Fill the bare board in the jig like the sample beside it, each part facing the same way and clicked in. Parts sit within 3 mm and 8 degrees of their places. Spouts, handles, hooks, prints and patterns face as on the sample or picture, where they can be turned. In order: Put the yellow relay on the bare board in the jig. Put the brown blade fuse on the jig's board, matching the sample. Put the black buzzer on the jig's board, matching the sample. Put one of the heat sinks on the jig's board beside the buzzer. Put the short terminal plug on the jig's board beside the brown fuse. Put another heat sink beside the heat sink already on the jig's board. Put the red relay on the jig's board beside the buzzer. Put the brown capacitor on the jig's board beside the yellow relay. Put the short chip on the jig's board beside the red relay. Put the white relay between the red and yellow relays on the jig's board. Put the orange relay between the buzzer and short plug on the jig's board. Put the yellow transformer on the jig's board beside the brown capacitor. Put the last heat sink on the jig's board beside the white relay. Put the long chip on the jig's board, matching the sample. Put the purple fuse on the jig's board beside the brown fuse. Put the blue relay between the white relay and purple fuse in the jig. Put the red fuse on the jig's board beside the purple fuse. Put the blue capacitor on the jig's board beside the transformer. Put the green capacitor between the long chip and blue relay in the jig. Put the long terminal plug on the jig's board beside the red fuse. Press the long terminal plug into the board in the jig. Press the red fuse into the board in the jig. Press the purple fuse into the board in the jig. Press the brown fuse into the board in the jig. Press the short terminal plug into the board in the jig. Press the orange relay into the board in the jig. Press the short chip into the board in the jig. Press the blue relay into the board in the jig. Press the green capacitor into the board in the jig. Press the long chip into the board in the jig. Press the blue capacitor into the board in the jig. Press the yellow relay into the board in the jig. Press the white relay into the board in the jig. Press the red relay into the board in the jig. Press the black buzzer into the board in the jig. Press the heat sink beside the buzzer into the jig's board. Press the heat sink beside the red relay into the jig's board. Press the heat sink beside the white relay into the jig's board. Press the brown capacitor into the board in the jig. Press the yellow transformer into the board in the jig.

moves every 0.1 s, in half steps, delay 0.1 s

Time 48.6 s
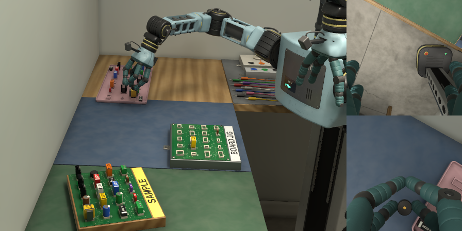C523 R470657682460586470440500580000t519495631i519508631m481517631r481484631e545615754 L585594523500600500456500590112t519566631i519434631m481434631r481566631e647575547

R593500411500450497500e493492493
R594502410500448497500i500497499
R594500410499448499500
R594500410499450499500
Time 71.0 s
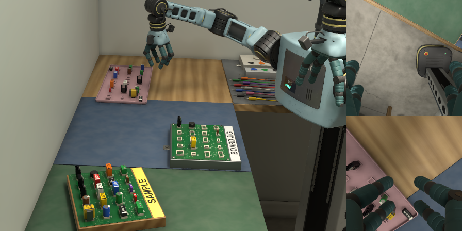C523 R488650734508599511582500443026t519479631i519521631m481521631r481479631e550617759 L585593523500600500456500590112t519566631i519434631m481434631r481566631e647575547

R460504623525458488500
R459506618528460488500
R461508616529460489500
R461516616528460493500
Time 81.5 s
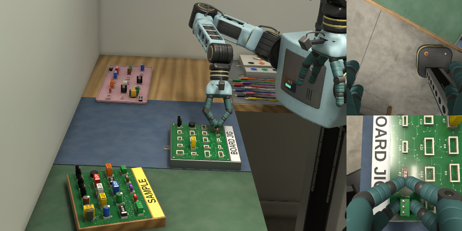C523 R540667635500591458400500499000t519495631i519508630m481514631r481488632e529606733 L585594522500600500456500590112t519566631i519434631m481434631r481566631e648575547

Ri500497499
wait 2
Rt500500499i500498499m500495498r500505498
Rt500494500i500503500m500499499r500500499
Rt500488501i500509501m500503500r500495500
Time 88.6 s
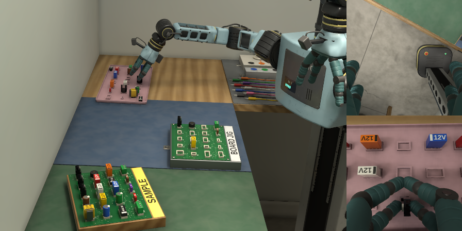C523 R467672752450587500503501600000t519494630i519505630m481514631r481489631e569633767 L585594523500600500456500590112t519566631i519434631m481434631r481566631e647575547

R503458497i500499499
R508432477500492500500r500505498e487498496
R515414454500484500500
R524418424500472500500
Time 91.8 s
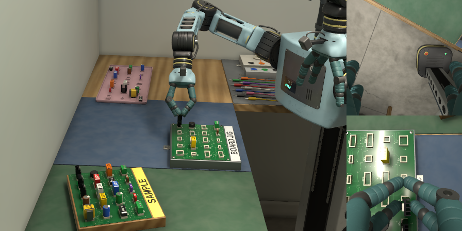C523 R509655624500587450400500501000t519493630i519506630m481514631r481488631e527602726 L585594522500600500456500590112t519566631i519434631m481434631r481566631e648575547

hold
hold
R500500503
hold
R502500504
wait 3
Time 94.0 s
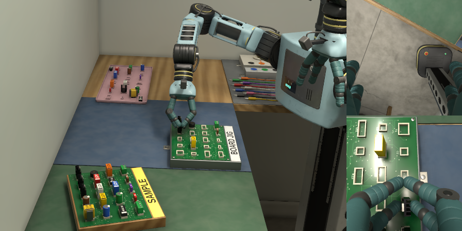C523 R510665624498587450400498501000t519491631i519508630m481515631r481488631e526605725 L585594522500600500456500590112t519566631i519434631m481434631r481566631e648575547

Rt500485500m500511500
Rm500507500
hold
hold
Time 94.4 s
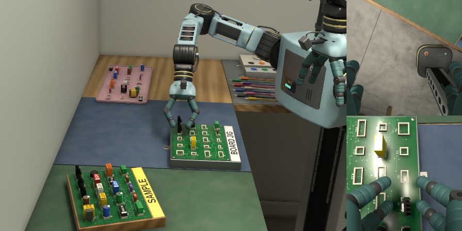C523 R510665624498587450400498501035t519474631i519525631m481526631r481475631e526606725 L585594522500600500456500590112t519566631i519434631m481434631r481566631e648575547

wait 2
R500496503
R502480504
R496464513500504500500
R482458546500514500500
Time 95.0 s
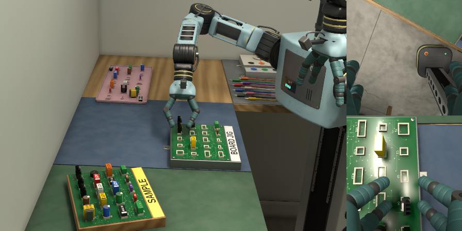C523 R510663624498587450400498501036t519474631i519526631m481526631r481474631e527605726 L585594522500600500456500590112t519566631i519434631m481434631r481566631e648575547

R466462583499524499500e532500568
R453472612497532500500e546512592
R447482625497536500500
R446492630497538500500
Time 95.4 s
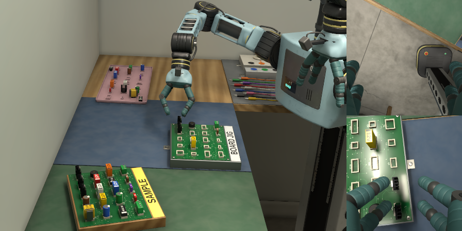C523 R503657638491586450401499516036t519474631i519526631m481526631r481474631e534607740 L585594522500600500456500590112t519566631i519434631m481434631r481566631e648575547

R446498630500538500500
R446500630500538500500
R446500630500538500500
R446500630500538500500
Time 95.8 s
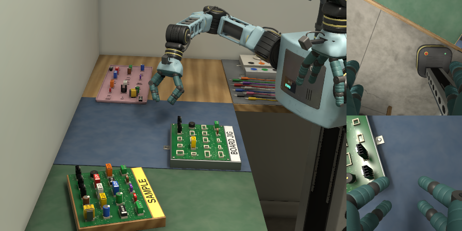C523 R493656660480585452407499537036t519474631i519526631m481526631r481474631e544615754 L585594523500600500456500590112t519566631i519434631m481434631r481566631e647575547

R446500630500538500500
R446500630500538500500
R447502631500538500500
R447500631499540501500
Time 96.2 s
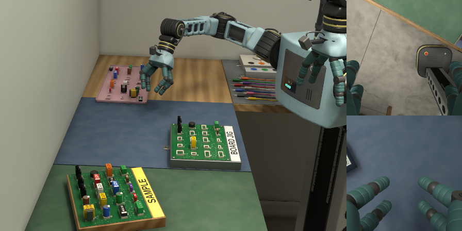C523 R483656682470585456417500557036t519474631i519526631m481526631r481474631e553622761 L585594523500600500456500590112t519566631i519434631m481434631r481566631e647575547

R447500631499540501500
R447500631500538503500e530526514
R447502631501538501500e523524508
R447500631501538501500
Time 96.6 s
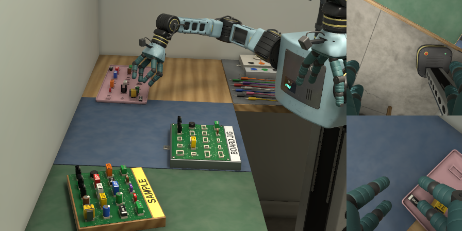C523 R475657702461584462430500572036t519474631i519526631m481526631r481474631e559625764 L585594523500600500456500590112t519566631i519434631m481434631r481566631e647575547

R448500629499538501500
R448500629500538503500
R448500629500540503500
R448498629500540503500
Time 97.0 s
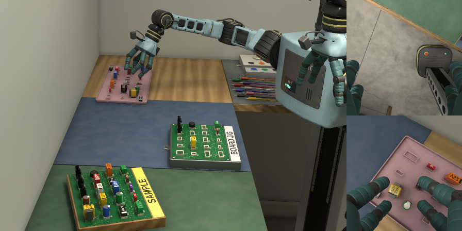C523 R465657724454584471448501585036t519474631i519526631m481526631r481474631e561628765 L585594523500600500456500590112t519566631i519434631m481434631r481566631e647575547

R448498629500538503500
R448500629501538501500
R448502629503538503500
R448510629502540504500
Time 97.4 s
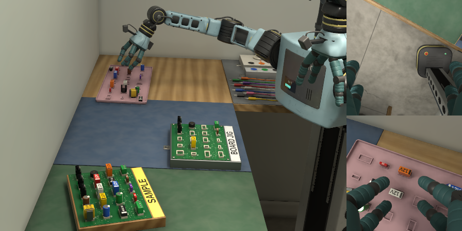C523 R455657749447583482471502596036t519474631i519526631m481526631r481474631e558625764 L585593523500600500456500590112t519566631i519434631m481434631r481566631e647575547

R451520626502538504500
R454534618500536503500
R458542608501532501500
R468538585503526503500
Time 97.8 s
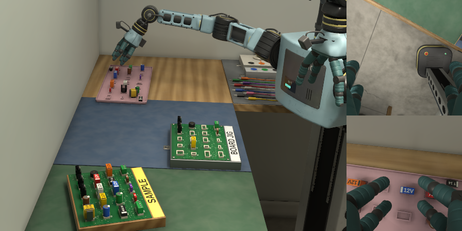C523 R447660768444583492489502599036t519474631i519526631m481526631r481474631e553622761 L585593523500600500456500590112t519566631i519434631m481434631r481566631e647575547

R478528559504518504500
R489514533
R496504513503506503500
hold
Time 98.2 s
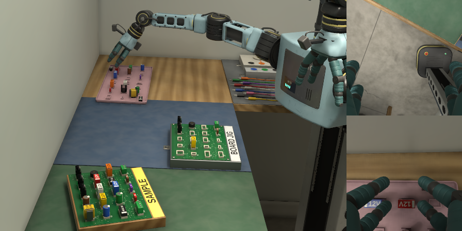C523 R442666780443582499501501600036t519474631i519526631m481526631r481474631e546620756 L585593523500600500456500590112t519566631i519434631m481434631r481566631e647575547

hold
R501498501
hold
hold
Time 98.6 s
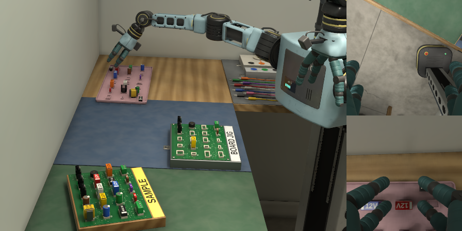C523 R442666781443582501502501600036t519474631i519526631m481526631r481474631e546620756 L585593523500600500456500590112t519566631i519434631m481434631r481566631e647575547

hold
hold
R504498498
R504498496
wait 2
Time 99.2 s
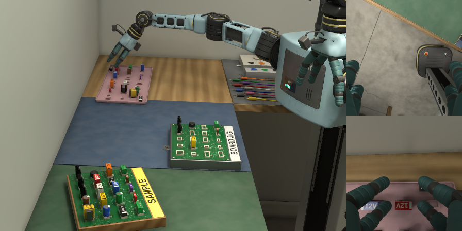C523 R442666781443582501502501600036t519474631i519526631m481526631r481474631e546620756 L585593523500600500456500590112t519566631i519434631m481434631r481566631e647575547

hold
R504510498
R504524498499500499500
R504528498
R504522498
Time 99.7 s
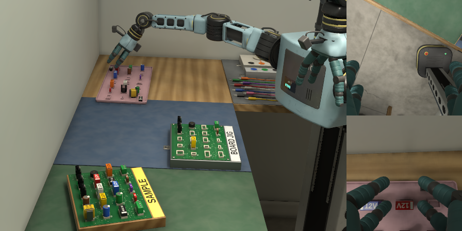C523 R442669780443582501502501600036t519474631i519526631m481526631r481474631e546621756 L585593523500600500456500590112t519566631i519434631m481434631r481566631e647575547

R503512497
hold
hold
R503498500
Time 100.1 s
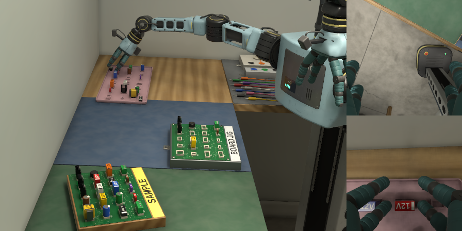C523 R442672780443582500502501600036t519474631i519526631m481526631r481474631e546621756 L585593523500600500456500590112t519566631i519434631m481434631r481566631e647575547

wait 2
Rt500505500i500494500m500495500r500505500
hold
Ri500494500
Rt500504500i500494500m500496500r500505500
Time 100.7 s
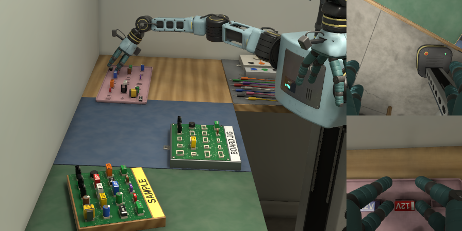C523 R442672780443582500502501600026t519478631i519520631m481522631r481478631e546621756 L585593523500600500456500590112t519566631i519434631m481434631r481566631e647575547

Rt500504500i500494500m500496500
Rt500504500i500494500m500501500r500499500
Rt500504500i500494500m500501500r500499500
Rt500504500i500494500
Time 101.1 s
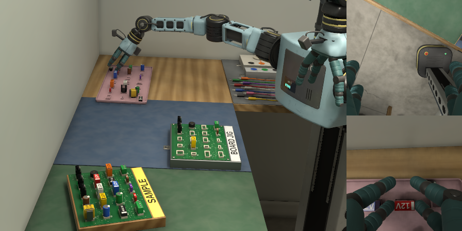C523 R442672780443582500502501600015t519483631i519514631m481522631r481479631e546621756 L585593523500600500456500590112t519566631i519434631m481434631r481566631e647575547

Rt500504500i500494500
Rt500504500i500494500
Rt500504500i500494500
Rt500504500
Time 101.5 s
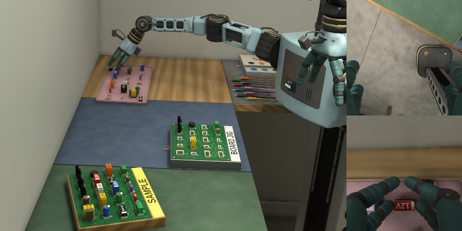C523 R442672780443582500502501600003t519488631i519507631m481522631r481479631e546621756 L585593523500600500456500590112t519566631i519434631m481434631r481566631e647575547

Rt500504500
Rt500504500
Rt500505500
Rt500502500i500498499m500498500r500502500
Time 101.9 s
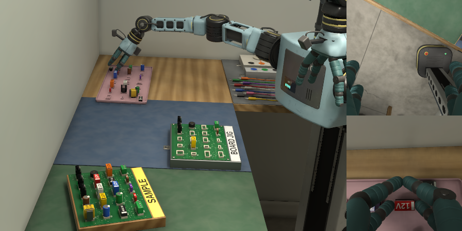C523 R442672780443582500502501600000t519492631i519505632m481522631r481479631e546621756 L585593523500600500456500590112t519566631i519434631m481434631r481566631e647575547

Rt500503498i500493496m500493498r500507498
Rt500503500i500498499m500495500r500505500
Rt500503499i500495498m500497499r500503499
Rt500505498i500493497m500495498r500505498
Rt500504498m500495498r500505498
Ri500493497
hold
hold
Rt500503498i500494497
hold
hold
Rt500503499
hold
Rt500502499i500495498
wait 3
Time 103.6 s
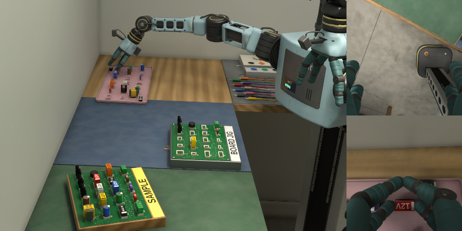C523 R442672780443582500502501600000t519492631i519505631m481521631r481480631e546621756 L585593523500600500456500590112t519566631i519434631m481434631r481566631e647575547

hold
hold
Ri500496498
hold
hold
hold
Rt500502499
hold
hold
hold
Ri500496498
hold
hold
hold
Rt500502499
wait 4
R503478497i500497498
R504444496500502500500
R513418480500510500500
R524406457501524499500
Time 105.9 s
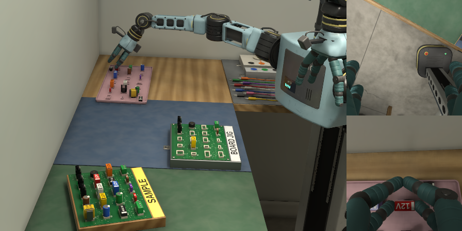C523 R442665779443582501504502600000t519492630i519505630m481521631r481480631e547620757 L585593523500600500456500590112t519566631i519434631m481434631r481566631e647575547

R534416436501536499500
R539438425500544497500
R542462419498548496500
R542480416498550493500
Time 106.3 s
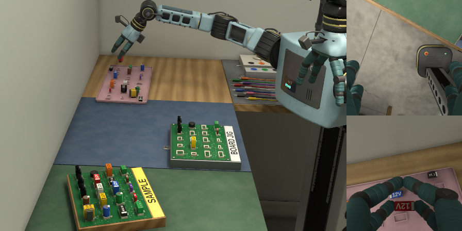C523 R449653768446583514527501596000t519492630i519505630m481521631r481480631e553621761 L585593523500600500456500590112t519566631i519434631m481434631r481566631e647575547

R542492416497550492500
R542496416495550490500
R543498418494548489500
R543498418494548489500
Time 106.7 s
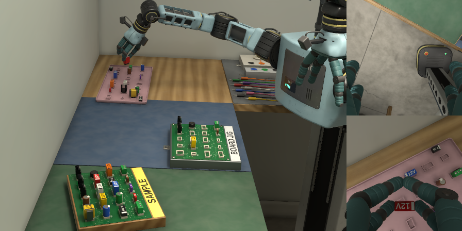C523 R456652754457586527554501584000t519492630i519505630m481521631r481480631e552620760 L585594523500600500456500590112t519566631i519434631m481434631r481566631e647575547

R546498418491548489500
R545498416491548489500
R545498416491548489500
R545498419490548490500e466472469
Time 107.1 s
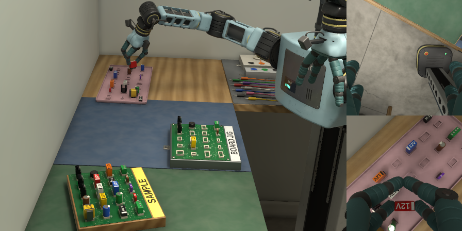C523 R463652740470590533576501565000t519492630i519505630m481521631r481480631e547618756 L585594523500600500456500590112t519566631i519434631m481434631r481566631e647575547

R546500418490550490500
R548498419488550492500
R549498417490550493500
R549498415491548495500
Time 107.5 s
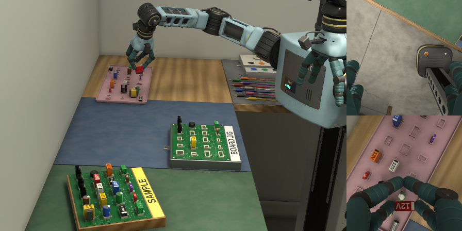C523 R470651728482592534590501543000t519492630i519505630m481521631r481480631e543614753 L585594523500600500456500590112t519566631i519434631m481434631r481566631e647575547

R549500415493548496500
R550500413493550496500
R550502413496550496500
R550500410497550497500
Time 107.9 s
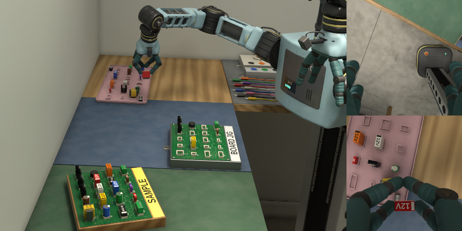C523 R480651711495594534599501512000t519492630i519505630m481521631r481480631e537611746 L585594523500600500456500590112t519566631i519434631m481434631r481566631e647575547

R550502410500550497500e468474449
R550502410501550499500e471464446
R550502410503550497500e474456440
R550502410506550497500e475460436
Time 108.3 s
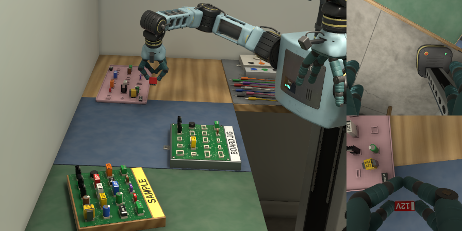C523 R488651696505593535598501482000t519492630i519505630m481521631r481480631e532606737 L585594523500600500456500590112t519566631i519434631m481434631r481566631e648575547

R549502409506550497500e476460429
R547500410507550495500e477466424
R547500410508550494500e479474423
R547502410510550493500
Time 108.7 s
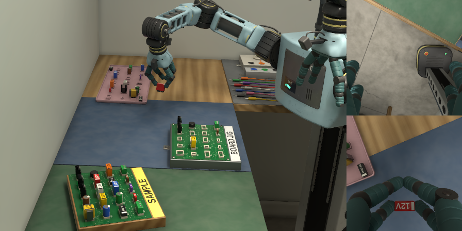C523 R496651680517592536589501454000t519492630i519505630m481521631r481480631e528599725 L585594522500600500456500590112t519566631i519434631m481434631r481566631e648575547

R547504410508550491500
R545504410508548491500
R545502410508548491500
R545502410507548490500
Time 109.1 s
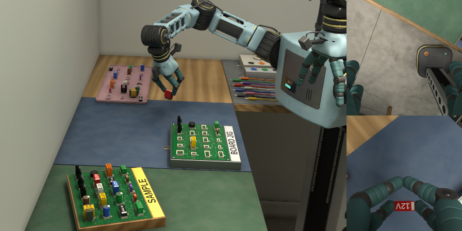C523 R504652665532588535572501431000t519492630i519505630m481521631r481480631e525599712 L585594522500600500456500590112t519566631i519434631m481434631r481566631e648575547

R545504410507550490500
R545504410505550488500
R545504410504550490500
R545504410502550491500
